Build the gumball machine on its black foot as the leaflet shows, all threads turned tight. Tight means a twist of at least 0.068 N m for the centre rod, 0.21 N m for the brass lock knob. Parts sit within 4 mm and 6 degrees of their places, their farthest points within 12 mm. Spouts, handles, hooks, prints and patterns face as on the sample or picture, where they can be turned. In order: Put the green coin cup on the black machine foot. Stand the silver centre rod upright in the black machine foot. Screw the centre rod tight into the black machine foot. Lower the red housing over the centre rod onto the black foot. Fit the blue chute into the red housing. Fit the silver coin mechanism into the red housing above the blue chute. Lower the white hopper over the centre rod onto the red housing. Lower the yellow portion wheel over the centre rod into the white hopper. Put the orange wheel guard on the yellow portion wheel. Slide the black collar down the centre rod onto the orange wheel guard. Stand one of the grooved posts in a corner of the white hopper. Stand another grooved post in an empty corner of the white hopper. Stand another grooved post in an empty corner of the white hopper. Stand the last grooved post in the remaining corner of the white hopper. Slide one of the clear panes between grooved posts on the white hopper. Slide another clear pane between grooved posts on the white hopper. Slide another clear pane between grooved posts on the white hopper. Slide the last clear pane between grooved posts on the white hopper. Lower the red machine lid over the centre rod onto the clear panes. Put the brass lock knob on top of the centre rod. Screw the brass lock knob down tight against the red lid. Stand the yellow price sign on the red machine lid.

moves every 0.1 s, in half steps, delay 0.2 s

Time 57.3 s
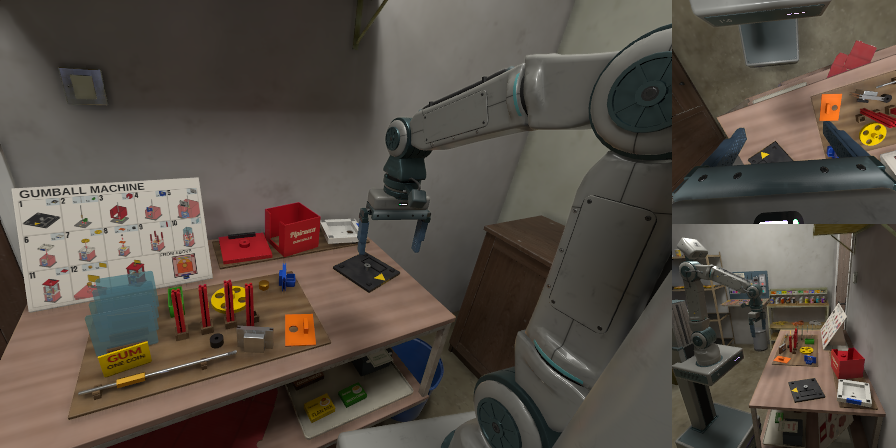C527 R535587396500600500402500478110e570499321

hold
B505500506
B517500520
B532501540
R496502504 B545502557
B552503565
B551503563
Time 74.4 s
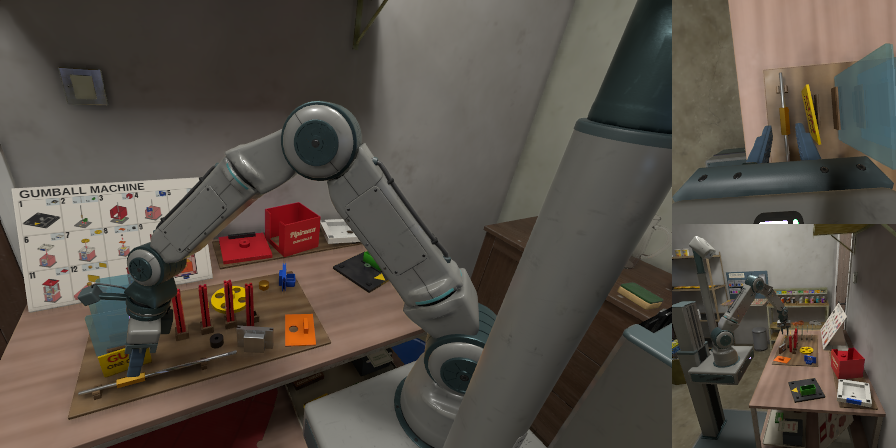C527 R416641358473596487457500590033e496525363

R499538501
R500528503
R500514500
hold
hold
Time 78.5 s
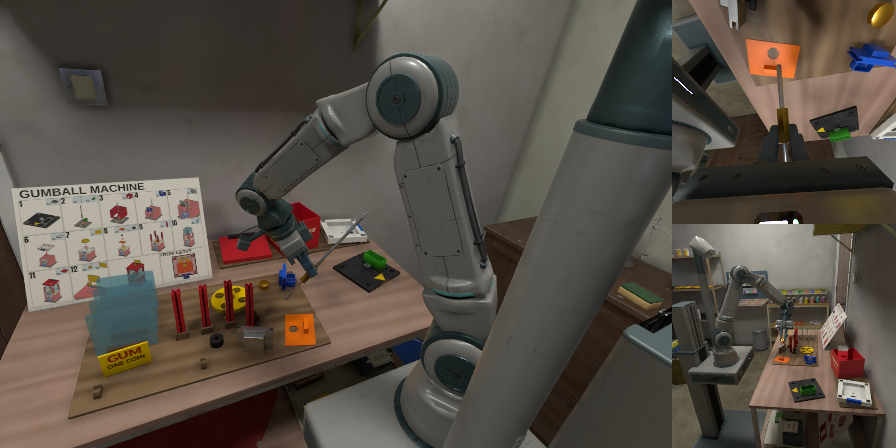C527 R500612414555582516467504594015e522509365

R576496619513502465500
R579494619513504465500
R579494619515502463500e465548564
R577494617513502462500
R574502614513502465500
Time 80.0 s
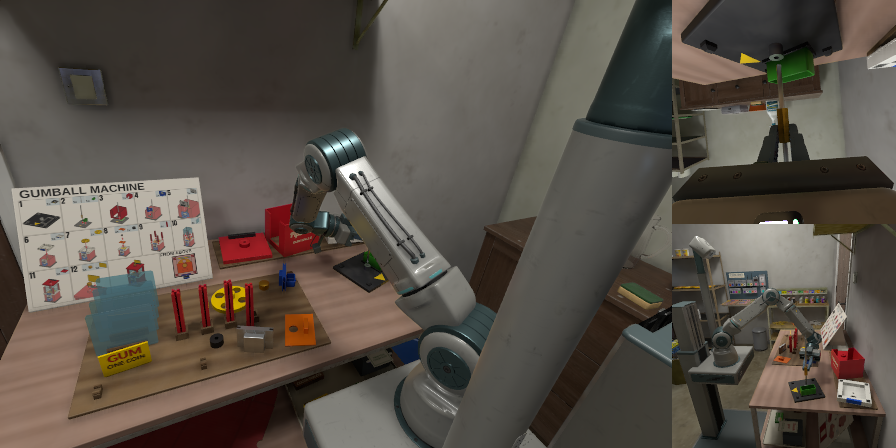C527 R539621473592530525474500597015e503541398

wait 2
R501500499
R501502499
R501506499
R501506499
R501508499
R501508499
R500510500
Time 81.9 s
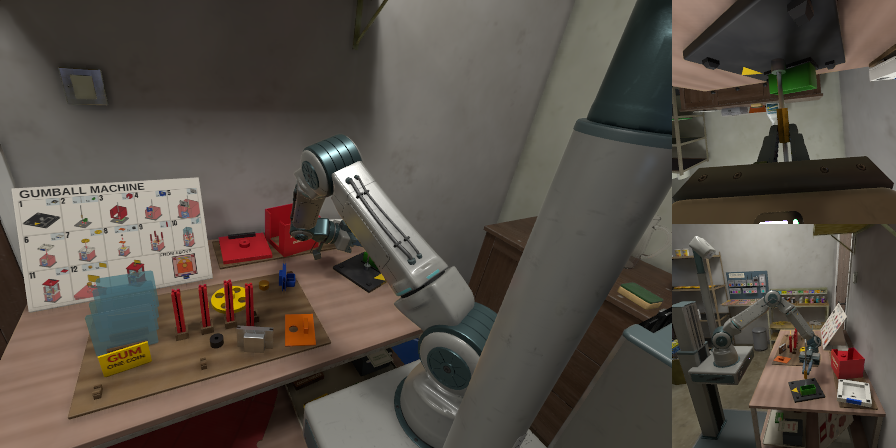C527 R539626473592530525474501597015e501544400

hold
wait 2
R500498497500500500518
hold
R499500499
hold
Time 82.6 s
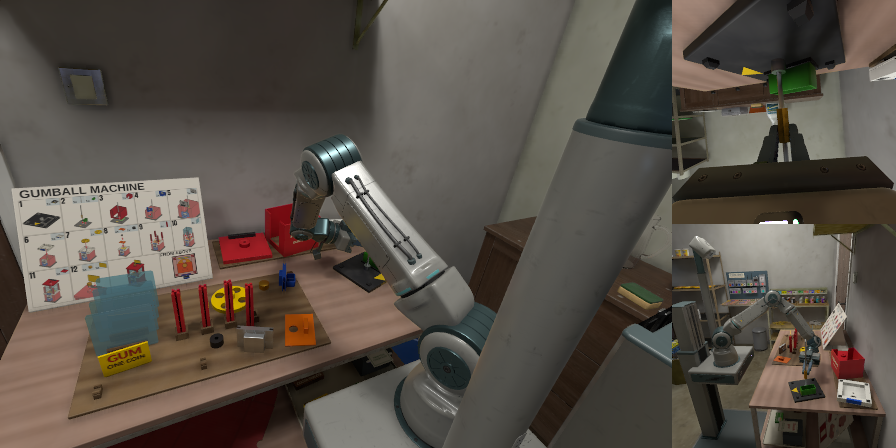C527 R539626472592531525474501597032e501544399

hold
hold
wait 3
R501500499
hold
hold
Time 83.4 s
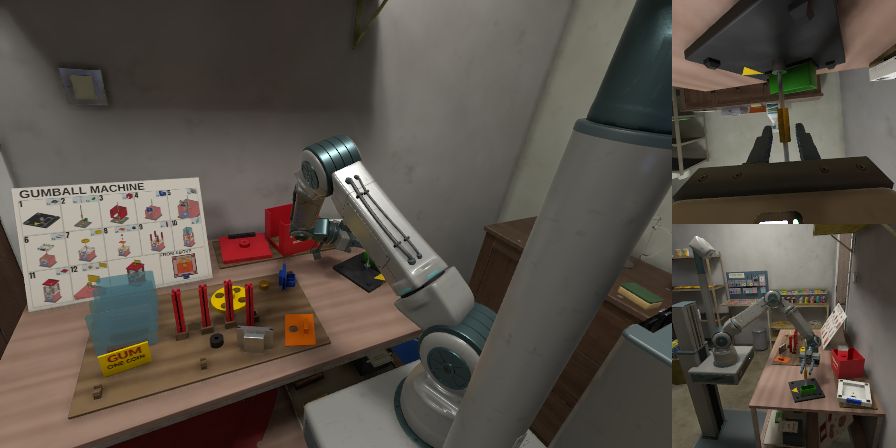C527 R539626472592531525474501597033e501544399

hold
R485494495
R466486491
R449472485498500507500
R449458485495500515500
R466434491491500531500
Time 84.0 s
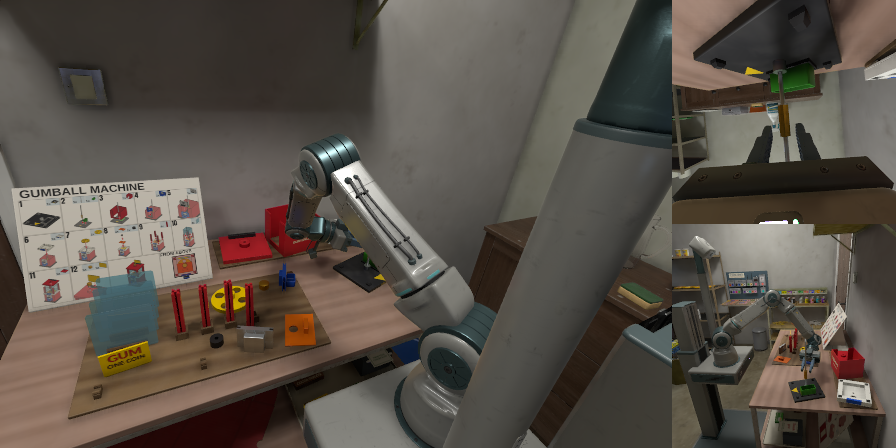C527 R533623471592532525474501597033e500542397

R486414497488502545500
R503396500485502559500
R507386502483500566500
R504380501482500568500
R504382501482500568488
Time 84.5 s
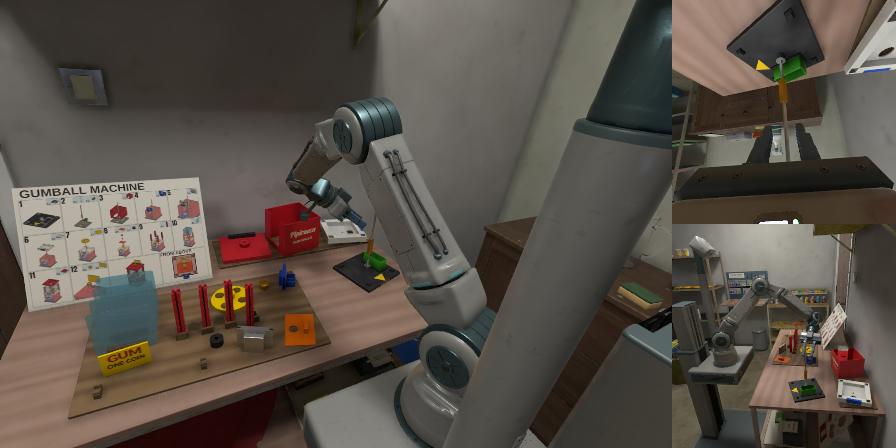C527 R529601469570569519474500597033e521520388

R508396503483500566500
R517414506483500563500
R528442509483500558500
R537470512485500553500
R538490511489500541500
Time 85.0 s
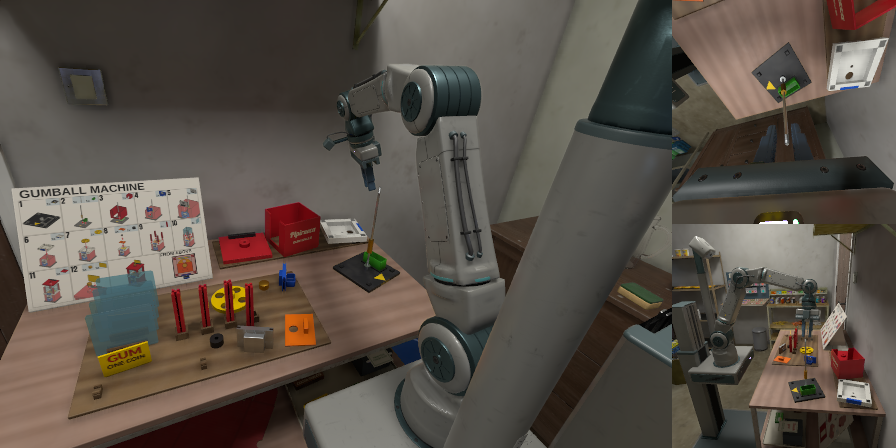C527 R532577470522597506474500597021e542509383

R530500508492500527500
R513502504496500513500
R504502501
hold
hold
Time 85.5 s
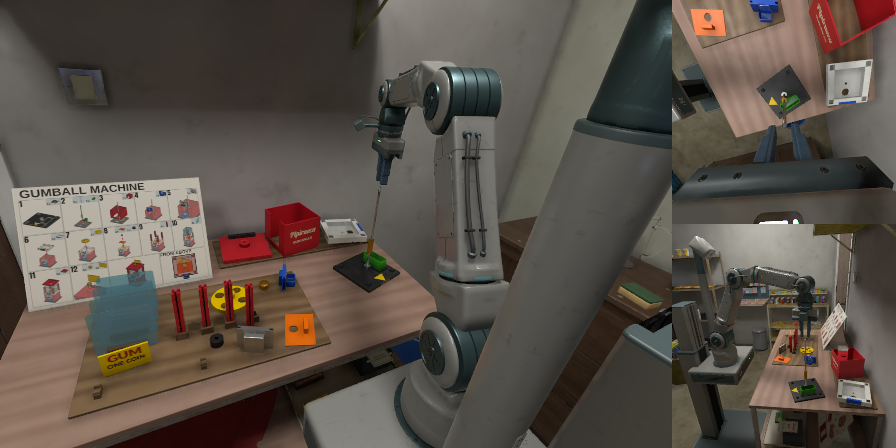C527 R538576472500600500474500597021e549510385

hold
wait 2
R500502500500472500500
R499504501500442500500
R500506500500412500500
R500506500500394500500
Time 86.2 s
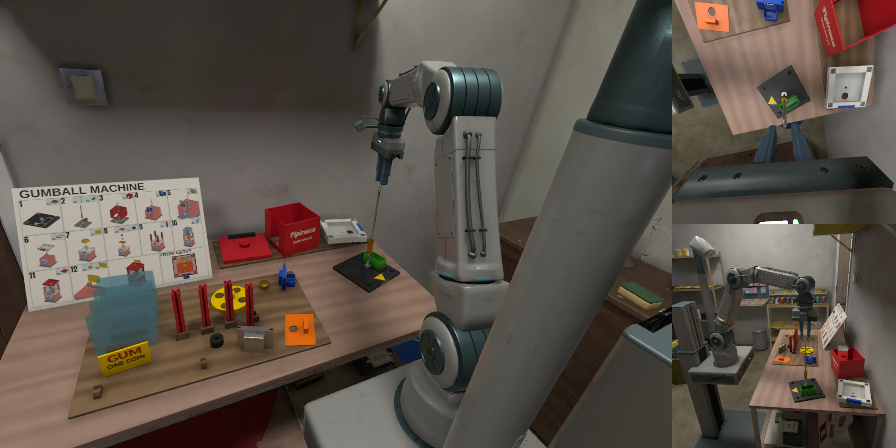C527 R538576472501600500456500590021e549510385

R499506499500384500500
R497506500500382500500
R499506501500382500500
R499508501500382500500
R500508500500382500500
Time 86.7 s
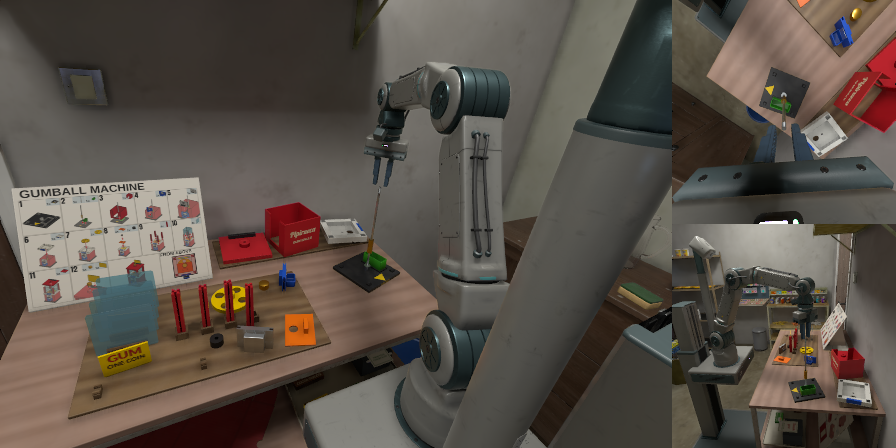C527 R538578472500600500401500513021e552510386

R500506500500382500500e523502506
R500506500500382500500
R503506500500382500500
R500508500500380500500
R500508500500382500500
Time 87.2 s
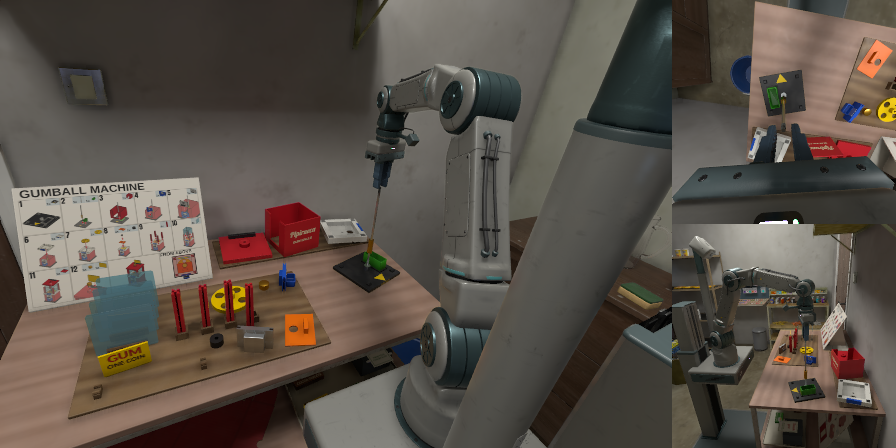C527 R538580472500600500439500420021e557510387

R500508500500382500500
R501506499500382500500
R501506499500382500500
R500506500500382500500
R500508500500382500500
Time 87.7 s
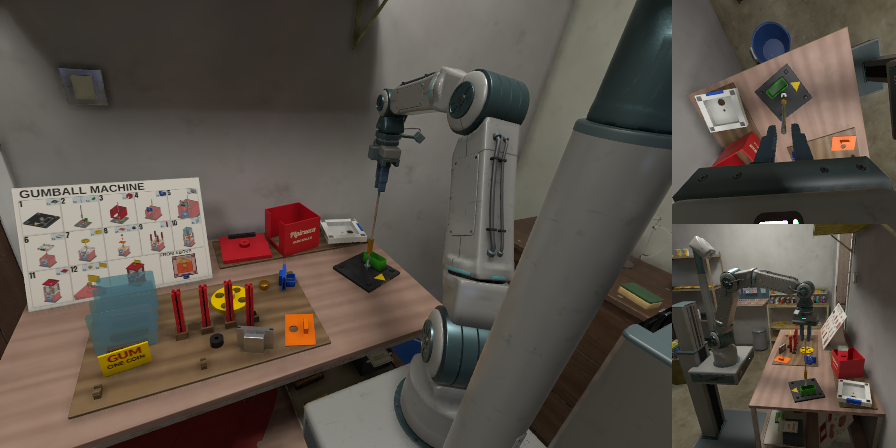C527 R538581472500600499539499408021e561511388

R500508500500382500500
R500506500500382500500
R500506500500386500500
R500506500500414500500
R500504500500446500500
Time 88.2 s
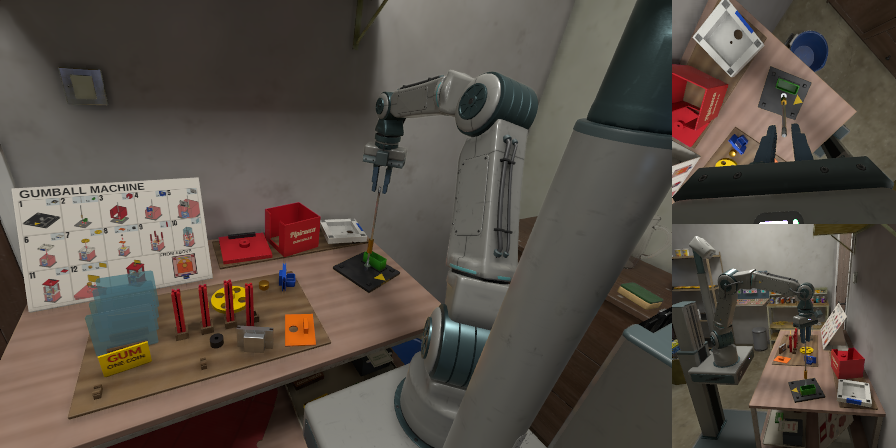C527 R538583472501600499599499487021e566512390

R501500501500476500500
R500500500500492500479
hold
hold
hold
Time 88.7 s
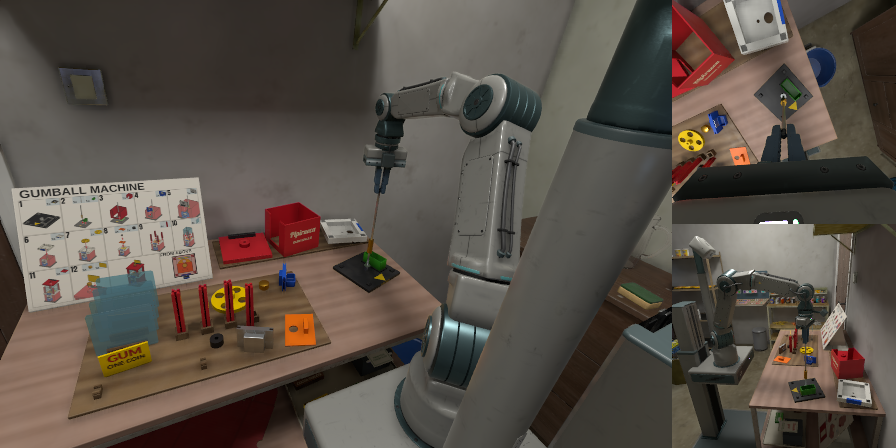C527 R538584472501600500599499512006e567512391

R500500500500506500500
R500500500500530500500
R500500500500560500500
R500500500500590500500
R500500500500612500500
R500500500500622500500
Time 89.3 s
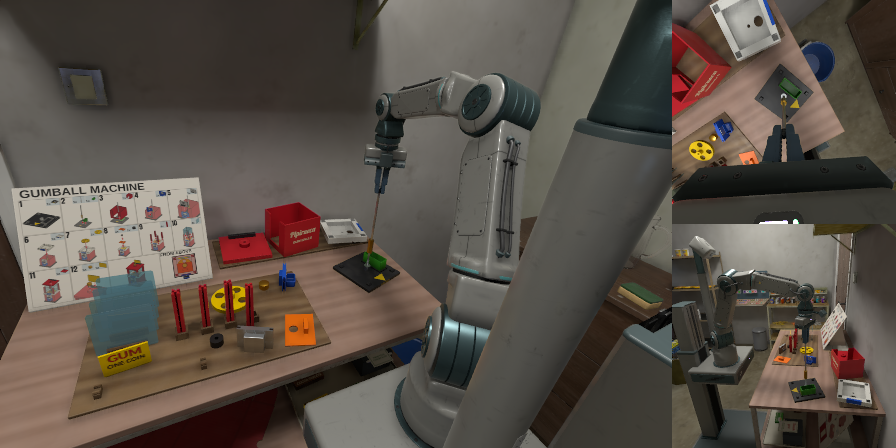C527 R538584472501600500599499483006e565512390

R499500499500624500500
R500500500500624500500
R500500500500624500500
R500500500500624500500
R499500499500624500500
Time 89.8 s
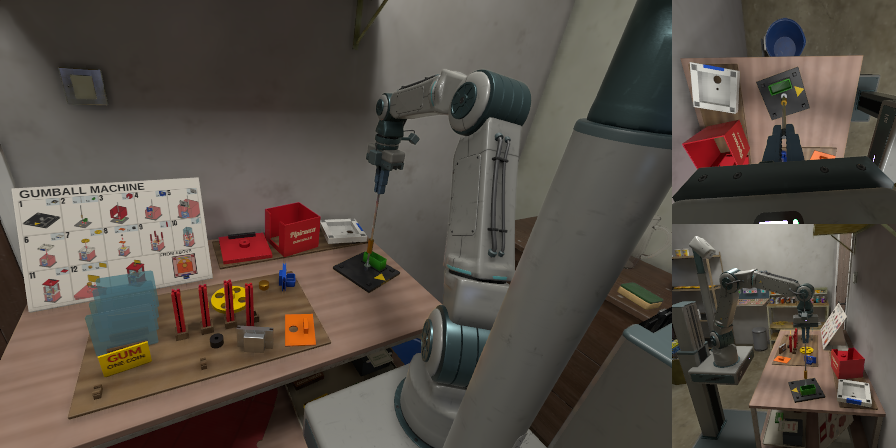C527 R538584472500600500532500405006e560511388

R499500499500624500500
R500500500500624500500e489500500
R500500500500624500500
R500500500500624500500
R499500499500624500500
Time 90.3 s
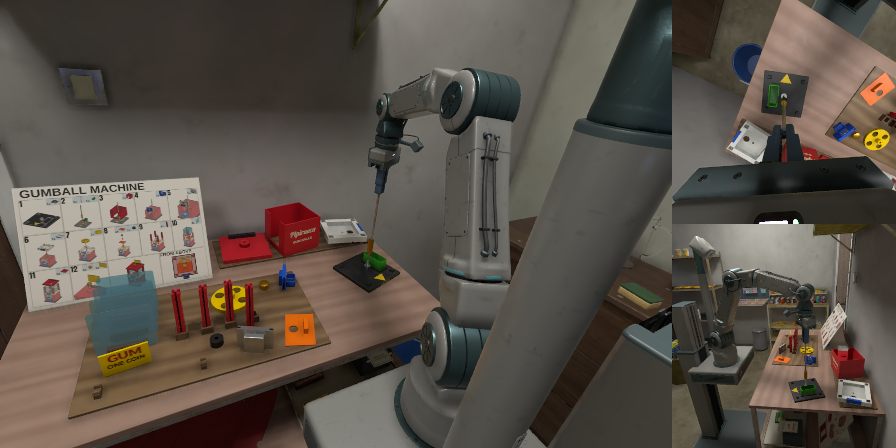C527 R538584472500600500430500429006e556510387

R500502500500624500500
R500502500500624500500
R499502501500626500500
R500502500500626500500
R500502500500624500500
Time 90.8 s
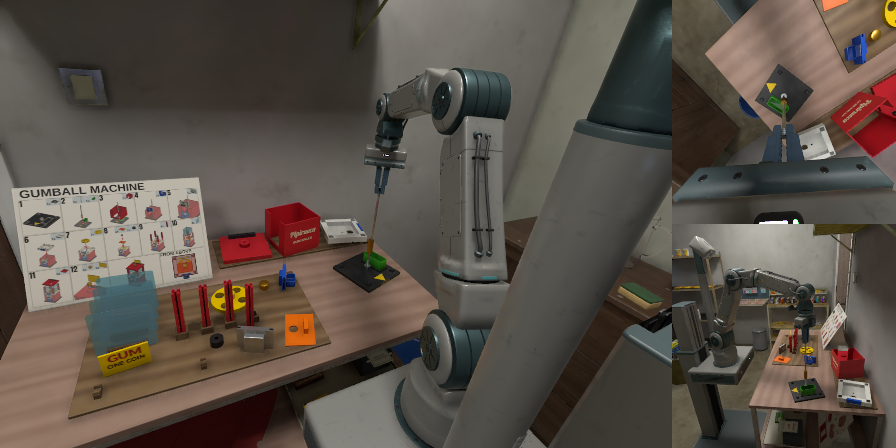C527 R538584472501600500405501530006e551510387

R499502499500624500500
R499502501500624500500
R499502501500624500500
R499502499500624500500
R499502499500624500500
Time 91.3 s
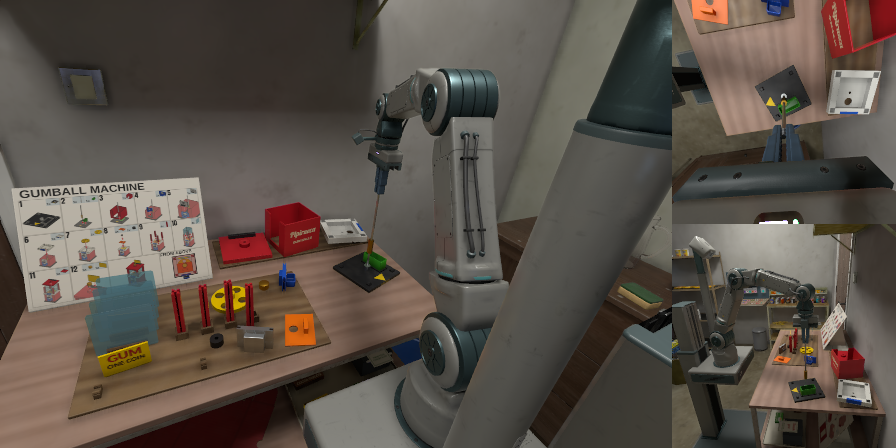C527 R538584472501600500484500599006e547511386

R499502499500624500500
R497502500500624500500
R497502500500620500500
R499502499500590500500
R499502499500556500500
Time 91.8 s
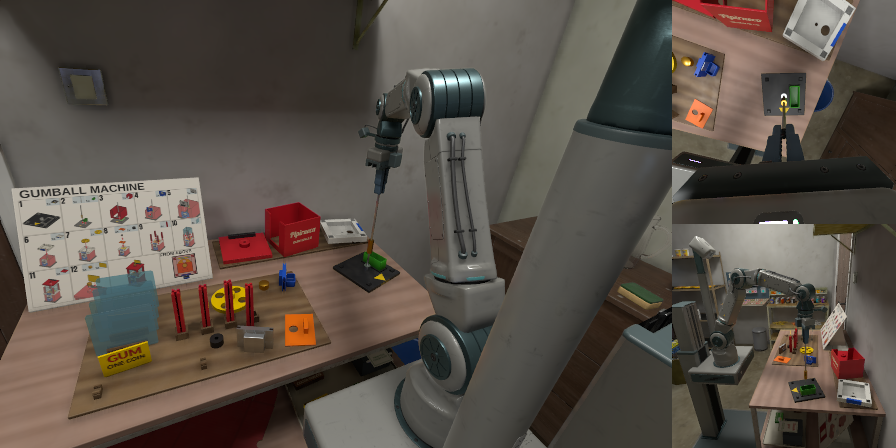C527 R538584472501600500580500559006e542511386

R500502500500526500500
hold
hold
R497502500500500500510
hold
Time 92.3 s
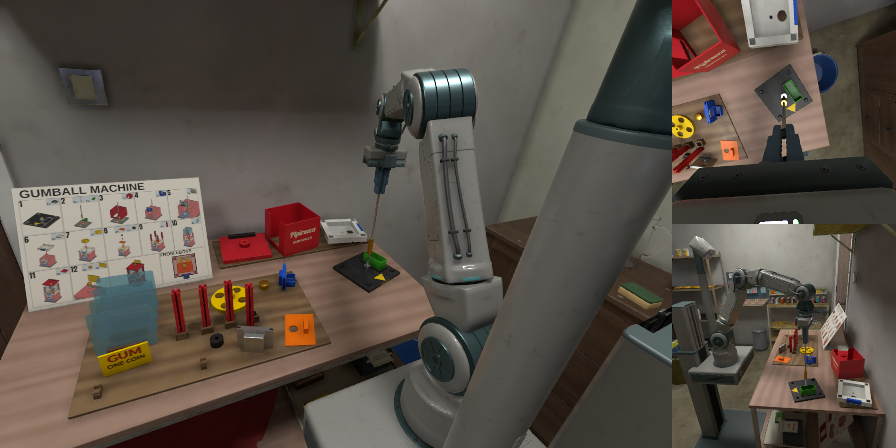C527 R538584472501600500596500527006e541511386

hold
hold
R503498500500494500500
R501498499500470500500
R500500500500440500500
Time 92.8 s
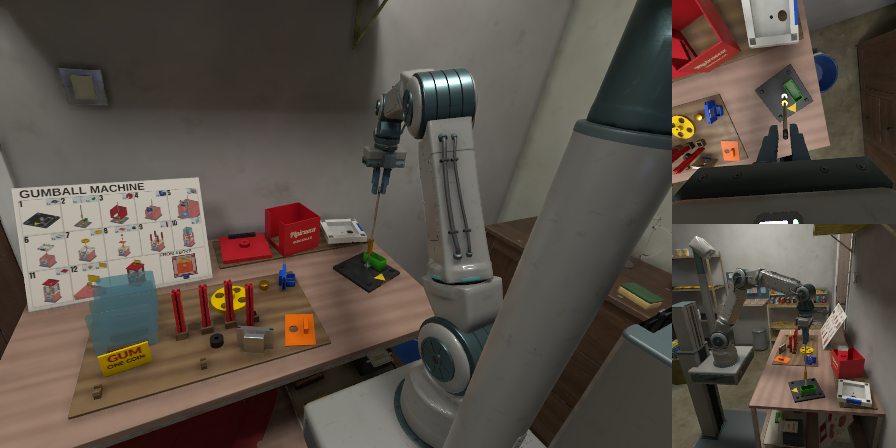C527 R538584472501600499596499528016e541511386

R500500500500408500500e523496500
R501500501500388500500
R503498500500378500500
R500500500500376500500
R500500500500374500500
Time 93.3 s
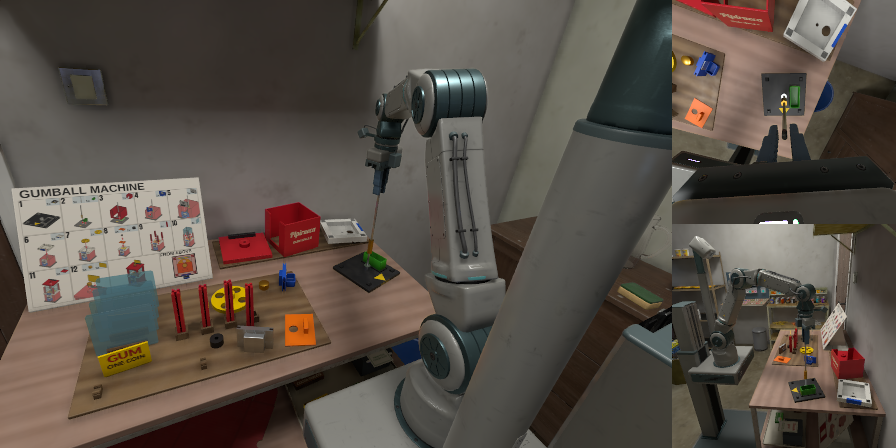C527 R538584472501600500547500588016e545511386

R500500500499374501500
R500500500500376500500
R500500500500376500500
R501500499500376500500
R500500500499376501500
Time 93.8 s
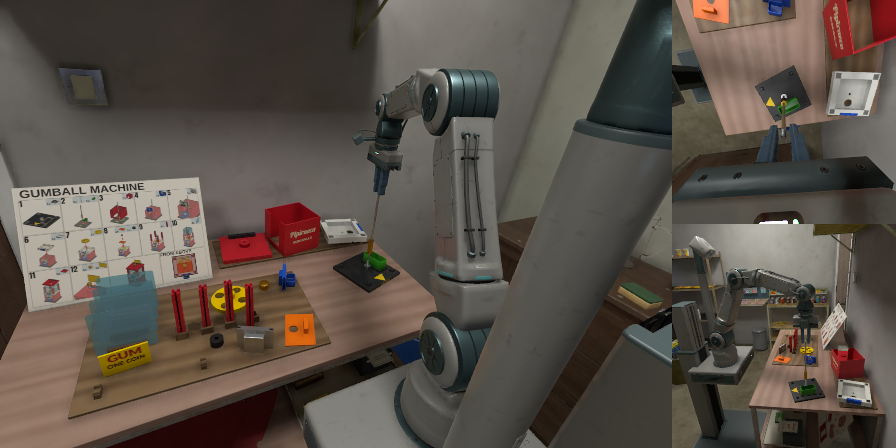C527 R538584472501600500442501581016e549510386

R500500500500376500500
R500500500500374500500
R500500500500374500500
R501500501500376500500
R500500500500376500500
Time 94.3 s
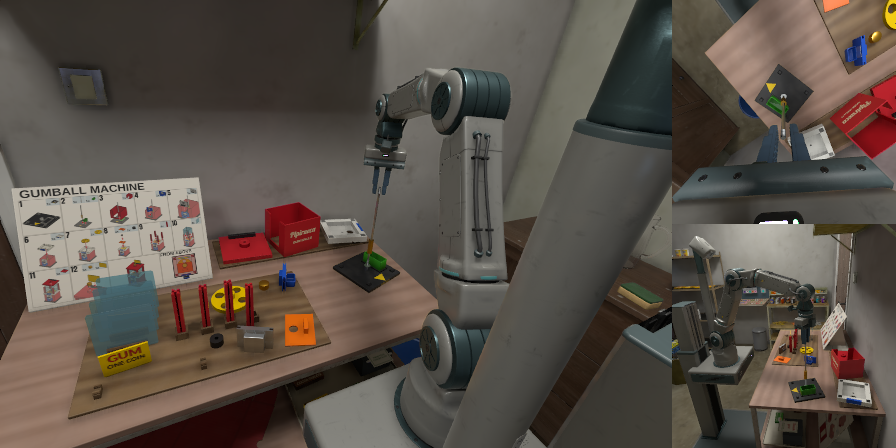C527 R538584472500600500401500485016e553510387

R501500499500374500500
R500500500500374500500
R501500501500376500500
R500500500500376500500
R500500500500376500500e525502506
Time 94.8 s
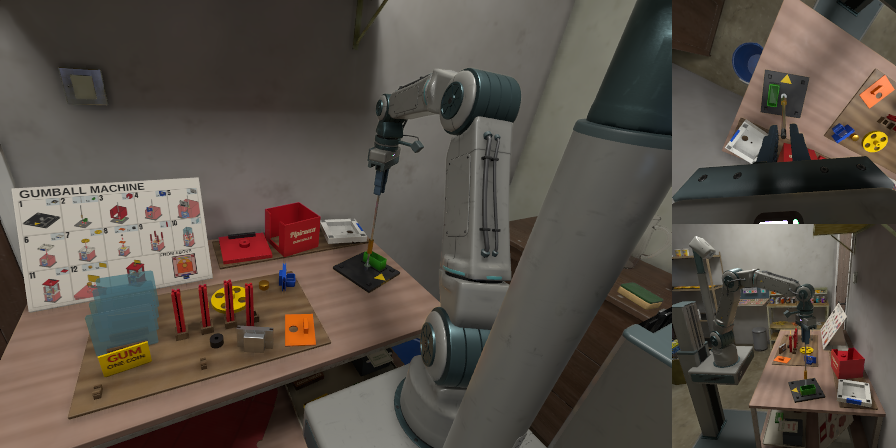C527 R538584472500600500469500405016e558511388

R500500500500376500500
R503500500500376500500
R499500499500374500500
R499500499500374500500
R500500500500376500500
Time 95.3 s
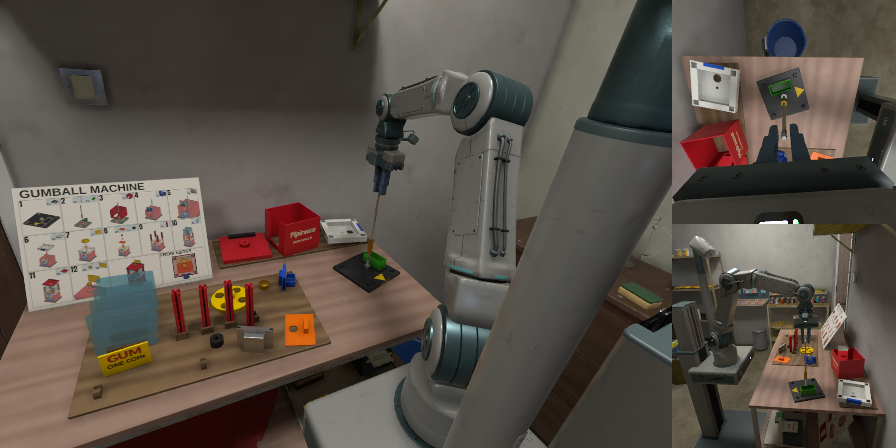C527 R538584472500600500563499422016e562511389

R503500500500382500500
R500498500500410500500
R500500500500442500484
R500500500500474500500
R500500500500492500500
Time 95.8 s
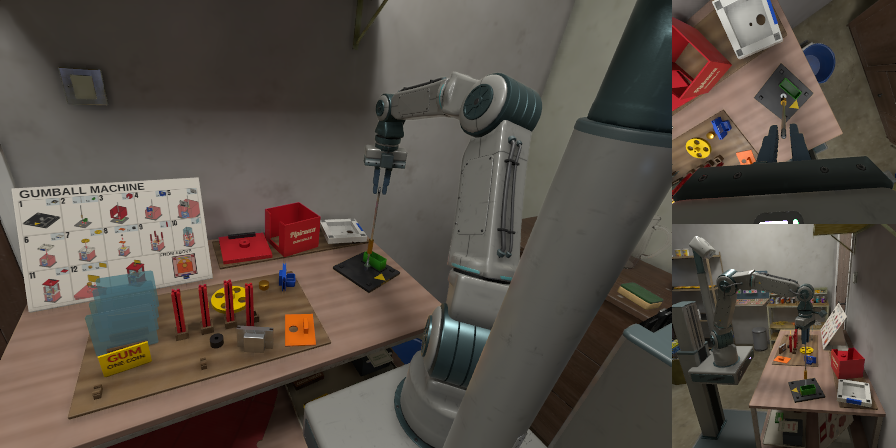C527 R538584472501600500600499510006e567512391

hold
R500502500500504500500
R500502500500530500500
R500502500500560500500
R500502500500592500500
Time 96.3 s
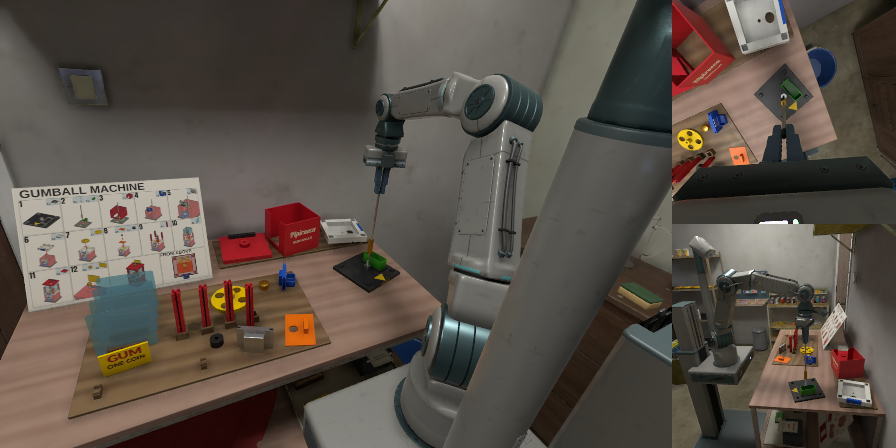C527 R538584472501600500600499506006e567512391

R500502500500612500500
R500502500500624500500
R500502500500626500500
R500502500500624500500
R500502500500624500500
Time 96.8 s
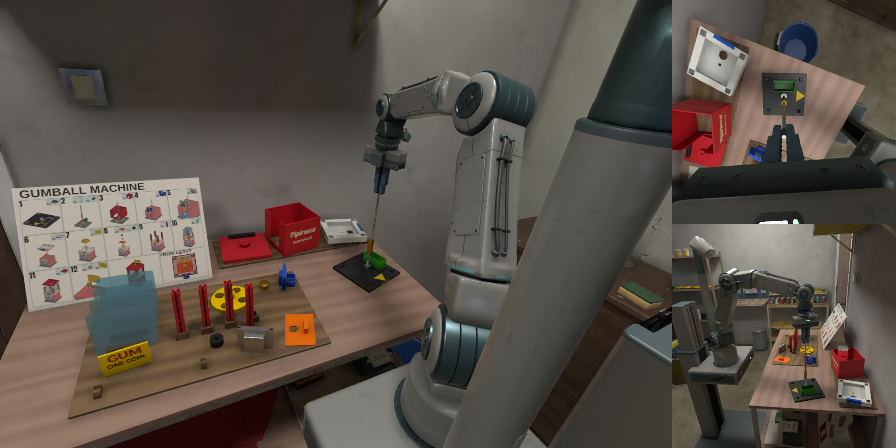C527 R538584472500600500562500422006e562511389

R500502500500626500500
R500502500500626500500
R500502500500624500500
R500502500500624500500
R500502500500626500500
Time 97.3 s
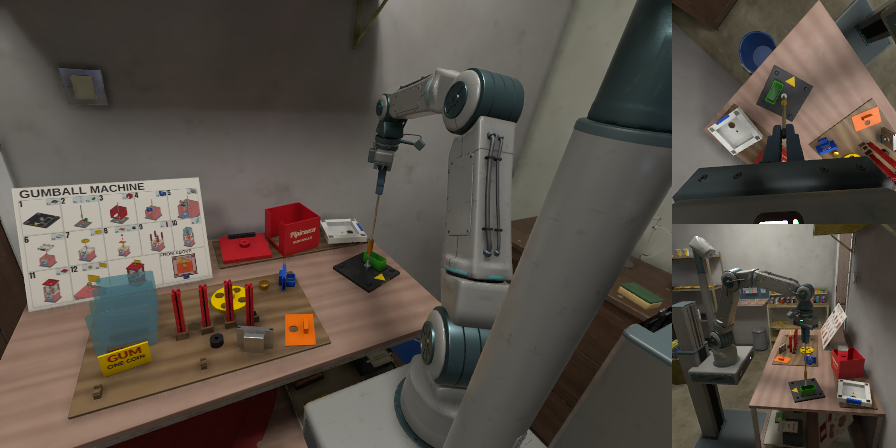C527 R538584472500600500458500409006e557510388

R500502500500626500500
R500502500500624500500
R499502499500624500500
R499502499500624500500
R500502500500624500500e489502500
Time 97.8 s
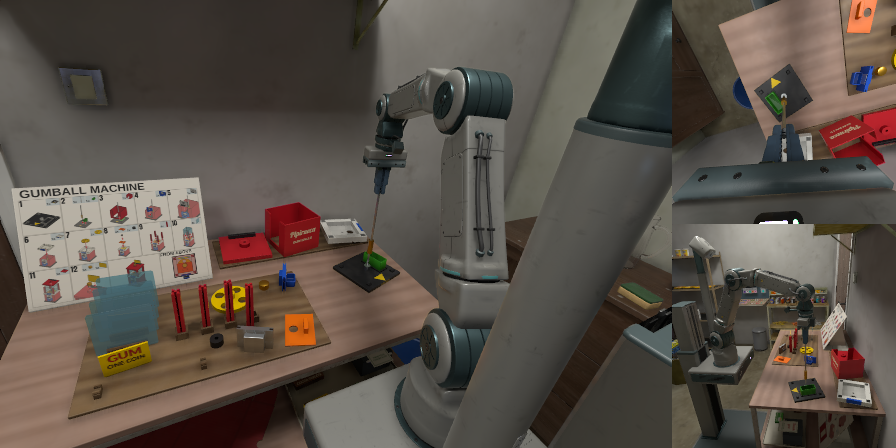C527 R538584472501600500400501496006e553510387

R499502499500626500500
R499502499500626500500
R497502500500624500500
R497502500500624500500
R497502500500624500500
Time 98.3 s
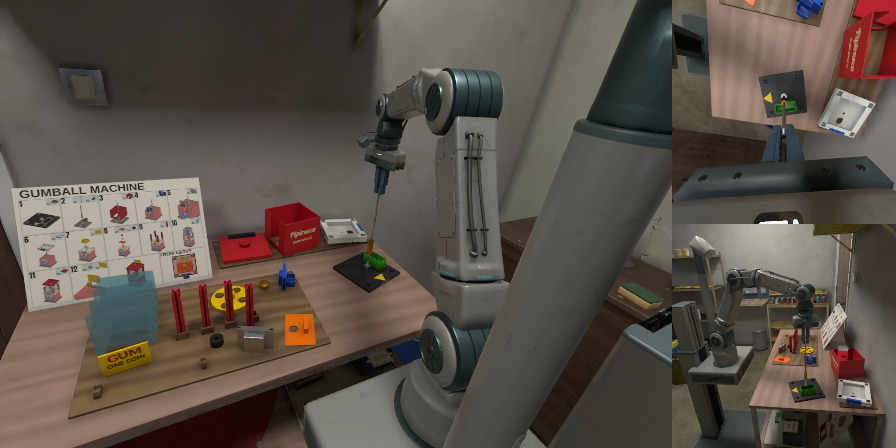C527 R538584472501600500452500588006e549510386

R497502500500626500500
R499502499500626500500
R499502499500624500500
R497502500500624500500
R499502501500620500500
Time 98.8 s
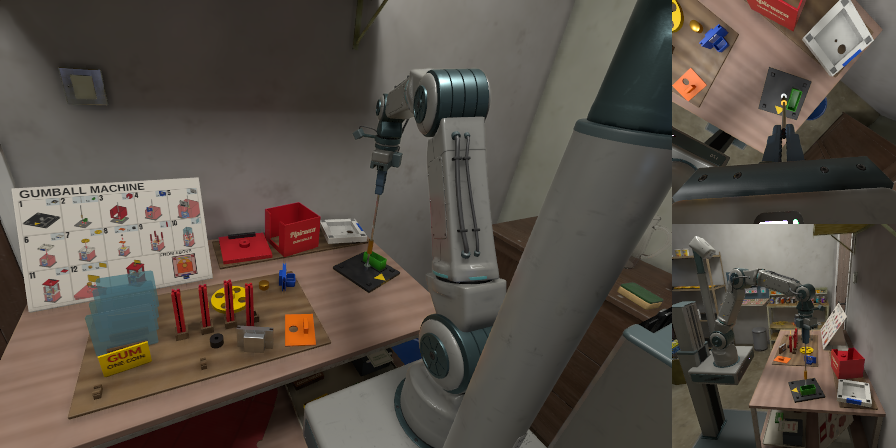C527 R538584472501600500557500582006e544511386

R499502501500590500500
R497502500500556500500
R497502500500526500500
hold
hold
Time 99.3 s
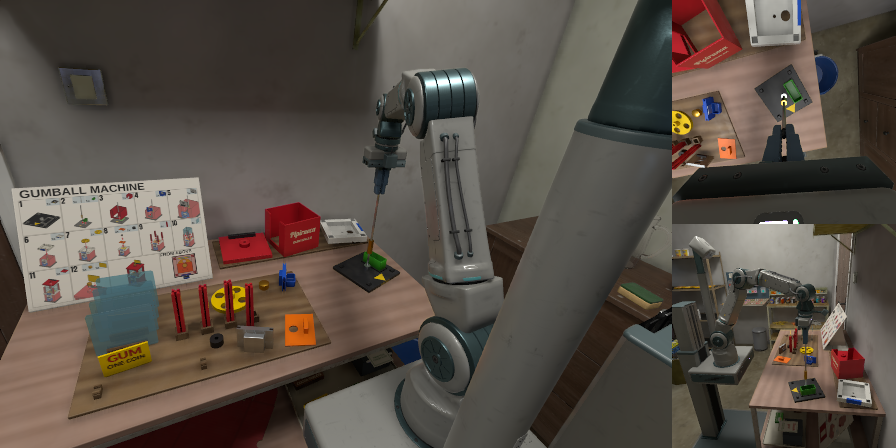C527 R538584472501600500596499527006e541511386

R497502500500500500510
hold
R500502500500498500500
hold
R501500501500494500500
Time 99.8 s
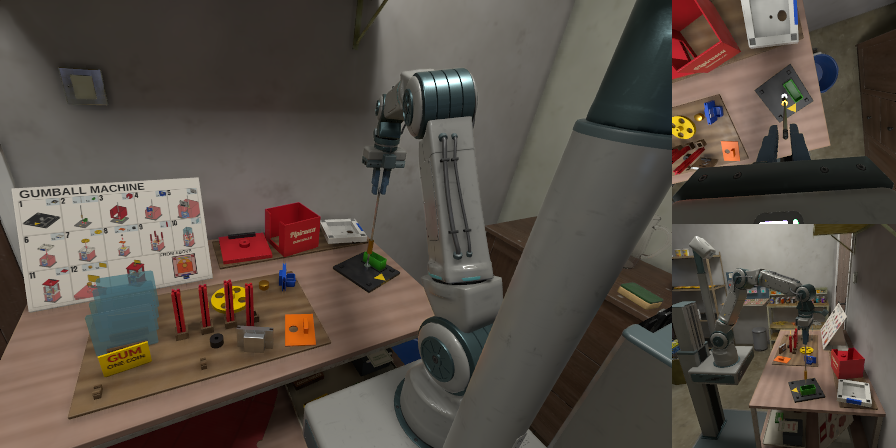C527 R538584472501600499596499527016e541511386

R500500500500470500500
R500500500500440500500
R501498499500410500500
R500498500500388500500
R500500500500378500500
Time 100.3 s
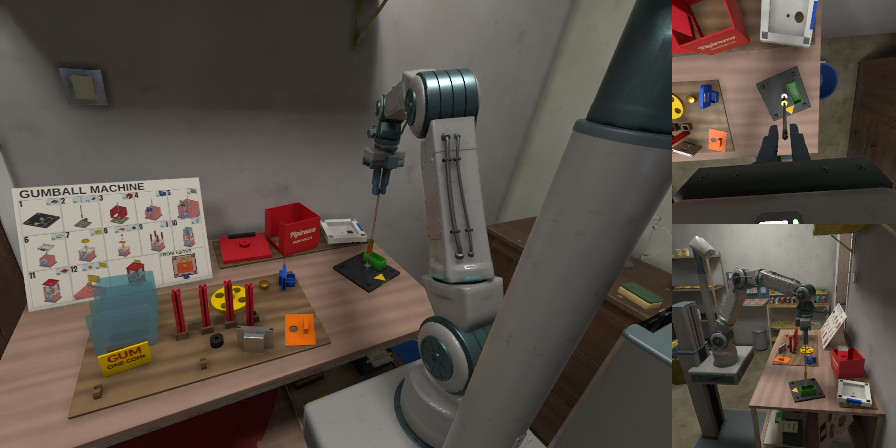C527 R538584472501600499579500561016e542511386

R500500500500374500500
R500500500500374500500
R500500500500376500500
R500500500499376501500
R501500501499374501500e525498503
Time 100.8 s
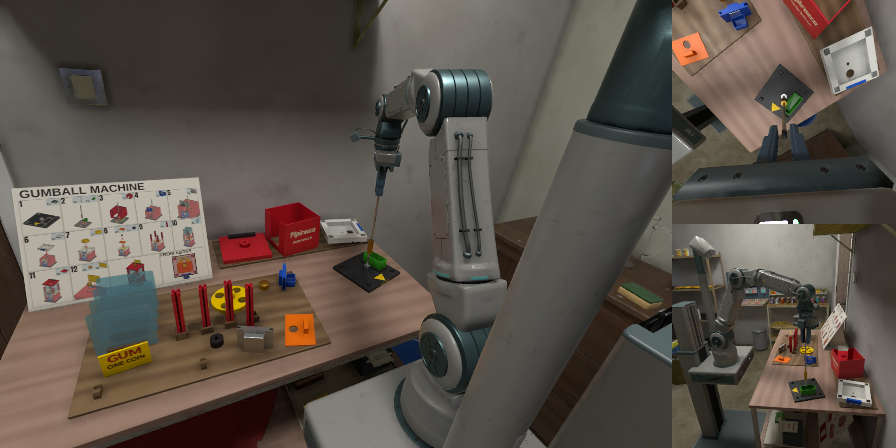C527 R538584472501600500482500598016e547510386

R501500501500374500500
R501500499500376500500
R499500499500376500500
R500500500500376500500
R501500501500374500500
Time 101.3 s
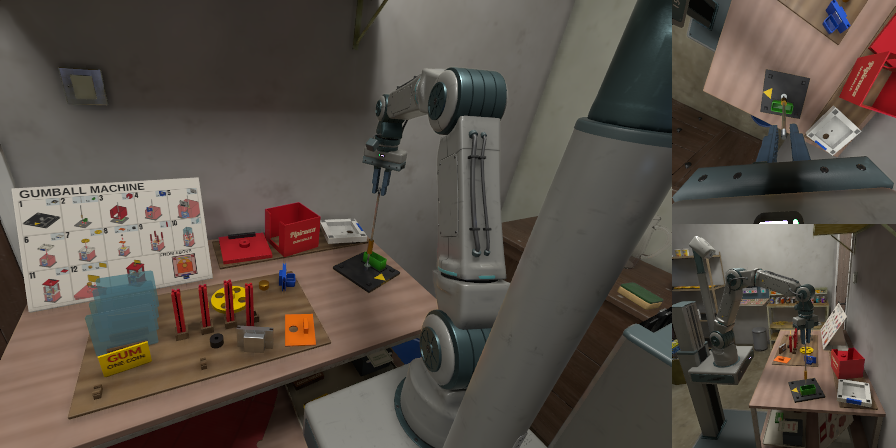C527 R538584472501600500404501528016e552510387

R500500500500374500500
R500500500500376500500
R501500499500376500500
R500500500500374500500
R500500500500374500500
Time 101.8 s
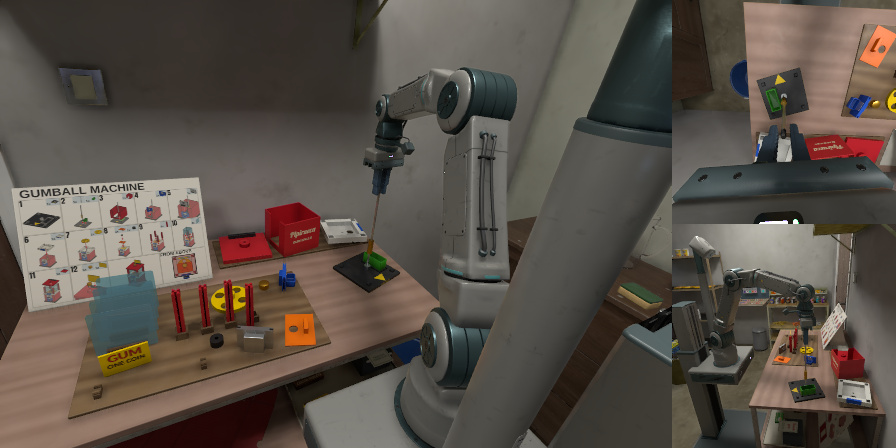C527 R538584472500600500432500427016e556510388

R500500500500376500500
R500500500500376500500
R500500500500376500500
R500498500500374500500e525506506
R501498499500374500500
